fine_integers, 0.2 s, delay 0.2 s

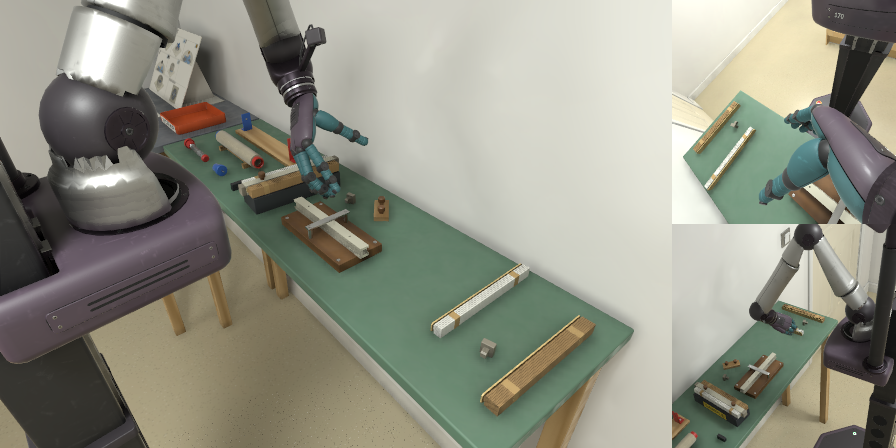R 412 4 254, 49 -56 -67, -87 -33 -36, 96, tips 15 -12 123, 21 106 124, 4 106 125, -13 107 122, -28 104 102. Base. Camera -29 -531 594, 50 66 -56, 77 -63 -5
41201,421,25422,21323,-17305,12078,9600,1494,-1202,12307,2112,10563,12425,394,10631,12533,-1255,10666,12163,-2814,10435,10223,0,0,0

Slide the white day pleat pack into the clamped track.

41217,418,21917,21333,-17320,12081,9600,1492,-1200,12307,2112,10562,12425,393,10631,12533,-1256,10666,12164,-2814,10434,10224,6,-23,0
